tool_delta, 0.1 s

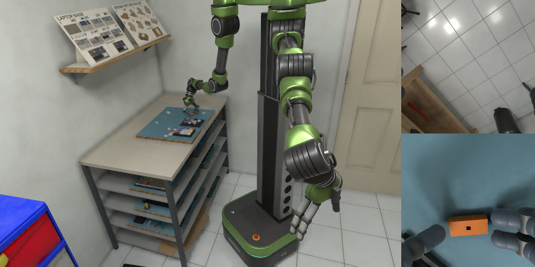R -151 878 1850, 8 99 -10, 76 0 65, 41, tips 0 -29 129, 12 29 131, -12 28 131. L 253 571 496, 0 100 1, 87 0 49, 126, tips 0 75 145, 12 -74 147, -12 -74 147. Base. Camera 906, -5 49 87, 100 10 0

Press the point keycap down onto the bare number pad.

R499501505500501500492t500505500i500495500m500495500 L499500501500500500500 B500500500
